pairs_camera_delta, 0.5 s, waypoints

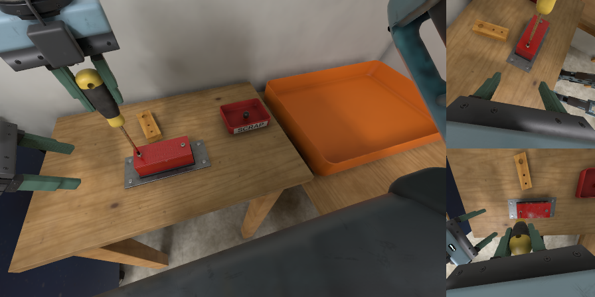R -191 -79 285, -1 57 82, 88 -38 28, 31. L -291 31 338, 48 24 84, 54 68 -50, 80. Base. Camera 400, 0 -59 -81

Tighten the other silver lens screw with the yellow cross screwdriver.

R: position x=+0 y=+2 z=+4 rotation rx=-0.4 ry=+36.1 rz=+47.5 grip=-31 | L: position x=+0 y=+0 z=+1 | base forward=+0 left=+0 turn_left=+0.0
